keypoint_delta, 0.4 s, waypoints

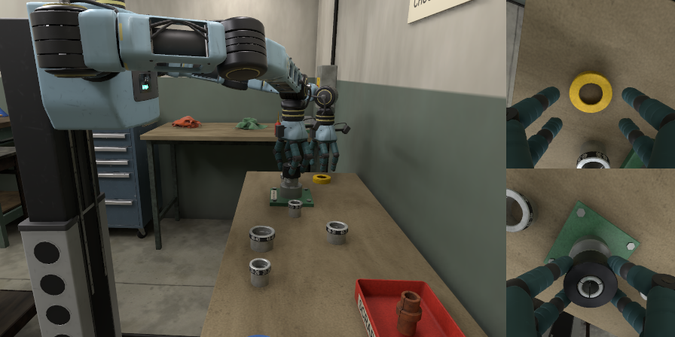R 109 255 906, 1 100 0, 50 0 -87, 32, tips 19 -24 130, 19 24 130, -19 25 131, -19 -25 130. L 230 290 1068, 0 100 0, 26 0 -96, 62, tips 19 39 131, 19 -39 131, -19 -39 131, -19 39 131. Base. Camera 351, 0 27 96, 100 0 0

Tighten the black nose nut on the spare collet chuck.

R499499500529500491472500507t499513496i500478492m500476491r500523491 L500500500501499495498499504t500500500i500500500m500500500r500500499 B500500500
